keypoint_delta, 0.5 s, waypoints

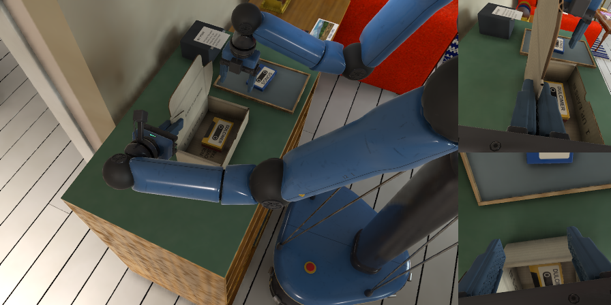R 22 800 733, -9 100 0, 92 8 -38, 76. L -137 747 543, 41 37 83, 90 -3 -44, 7. Base. Camera 903, 0 85 52, 100 0 0

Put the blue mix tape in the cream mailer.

R571526590517503517505497492 L500500500494501502506500496 B500500500
